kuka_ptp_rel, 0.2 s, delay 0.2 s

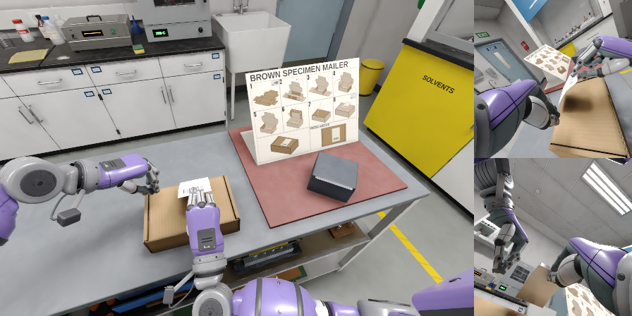R joints 28 18 -65 101 79 74 -74, 441 -13 153, 97 -5 -24, 23 -12 97, 0, tips 15 44 124, 16 53 125, 6 45 62, -10 43 56. L joints 74 52 -67 103 85 -38 -24, 500 85 134, 12 -23 -97, -45 85 -26, 0, tips 15 -41 125, 21 -51 126, 4 -50 125, -12 -51 122. Torso joints 471. Base. Head -17 46. Camera 144 -24 561, 67 -21 -72, -30 -96 0

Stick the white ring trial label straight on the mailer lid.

R: PTP_REL {A1 0.04, A2 -0.06, A3 0.00, A4 -0.08, A5 0.03, A6 -0.02, A7 -0.01}
R: GRIP(0.3)
L: PTP_REL {A1 -0.01, A2 -0.01, A3 0.02, A4 -0.11, A5 0.14, A6 -0.01, A7 -0.17}
